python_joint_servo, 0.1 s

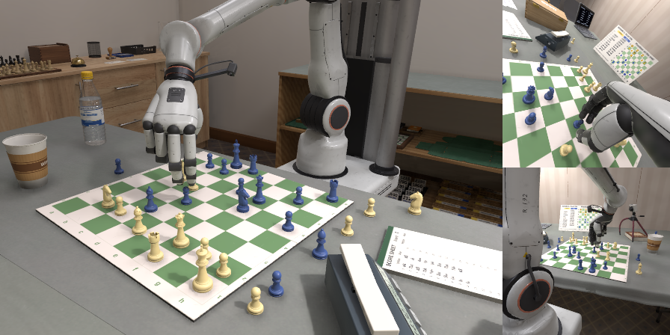R joints 19 2 113 25 60 -96, 567 -41 69, 0 0 -100, 77 63 0, 23, tips 22 45 176, 34 89 178, 9 89 178, -14 57 94, -31 56 84. Torso joints 268. Base. Camera 1100 576 415, -71 -59 -38, -64 77 2
arm.servo_j([0.326, 0.037, 1.973, 0.433, 1.041, -1.684])
arm.gripper.move(0.023)
arm.move_thumb(0.022, 0.045, 0.176)
arm.move_index(0.034, 0.089, 0.178)
arm.move_middle(0.009, 0.089, 0.178)
arm.move_ring(-0.014, 0.057, 0.094)
arm.move_little(-0.031, 0.056, 0.084)
torso.move(0.268)
base.move(0.000, 0.000, 0.000)

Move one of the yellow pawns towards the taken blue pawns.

arm.servo_j([0.383, -0.027, 2.024, 0.423, 1.072, -1.701])
arm.move_thumb(0.021, 0.045, 0.176)
arm.move_middle(0.009, 0.088, 0.178)
arm.move_ring(-0.014, 0.057, 0.093)
arm.move_little(-0.030, 0.055, 0.085)
